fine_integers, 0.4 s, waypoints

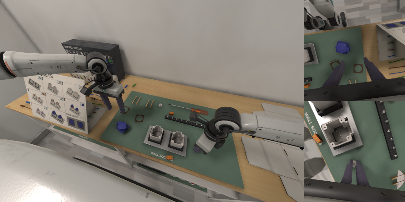R 369 -136 26, 0 0 -100, 87 -49 0, 12. L 406 310 115, 0 0 -100, -1 100 0, 68. Base. Camera 145 25 544, 64 21 -74, 31 -95 0
36886,-13640,2570,-27077,-15886,24,1191,40552,30992,11532,104,-31396,-14,6785,0,0,0

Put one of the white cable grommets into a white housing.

37064,-12230,8246,-27238,-17285,-1420,944,40594,30968,11487,166,-31420,27,6785,-2,-2,-3
